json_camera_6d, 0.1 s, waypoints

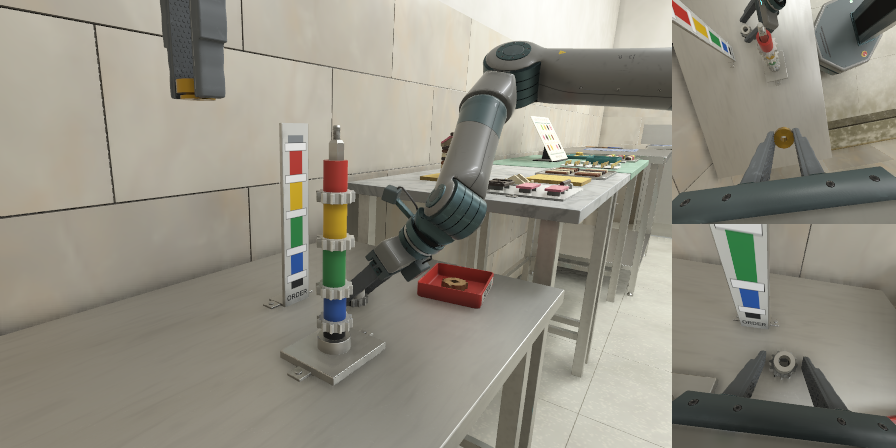R 36 128 756, -54 58 61, 66 -17 74, 66. L -123 -123 358, -1 97 23, 73 16 -66, 33. Base. Camera 318, 1 -97 -23
{"right": {"position": [0.036, 0.128, 0.756], "rotation": [-0.529, -0.799, 0.286, 0.655, -0.170, 0.736], "gripper": 0.066}, "left": {"position": [-0.123, -0.123, 0.358], "rotation": [0.684, -0.156, 0.712, 0.729, 0.165, -0.664], "gripper": 0.033}, "base": [0.000, 0.000, 0.000]}

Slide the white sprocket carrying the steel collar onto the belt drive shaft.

{"right": {"position": [0.036, 0.128, 0.756], "rotation": [-0.528, -0.800, 0.287, 0.655, -0.168, 0.736], "gripper": 0.026}, "left": {"position": [-0.123, -0.123, 0.358], "rotation": [0.694, -0.159, 0.702, 0.720, 0.168, -0.674], "gripper": 0.001}, "base": [0.001, 0.000, 0.000]}
